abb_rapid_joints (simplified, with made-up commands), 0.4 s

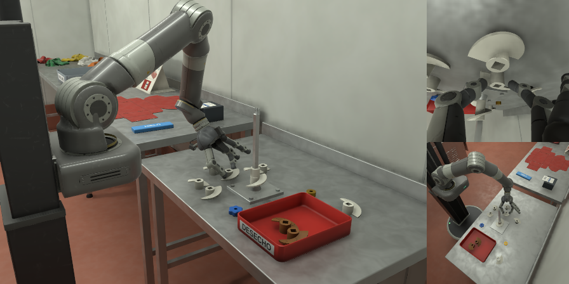R joints -11 57 32 102 -99 76 46, 574 179 35, 30 -50 -82, 89 45 5, 43, tips 0 -35 176, 30 125 157, 0 32 178, -30 125 157. Torso joints 740. Camera -142 -956 610, 47 82 -33, 86 -50 -1
MoveAbsJ [-10.9,57.5,32.0,102.4,-99.4,75.7,45.6], v10, fine, tool0;
g_MoveTo 43.4;
Set_thumb [0.0,-34.6,175.9];
Set_index [30.3,124.6,156.8];
Set_middle [0.0,32.1,178.4];
Set_ring [-30.3,124.7,157.0];
Set_torso [740.3];

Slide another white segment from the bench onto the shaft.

MoveAbsJ [-10.9,57.5,31.9,102.5,-99.5,75.5,45.8], v10, fine, tool0;
g_MoveTo 25.5;
Set_thumb [0.0,-22.6,176.0];
Set_index [30.3,124.4,157.0];
Set_middle [0.0,19.1,178.4];
Set_ring [-30.3,124.2,157.5];
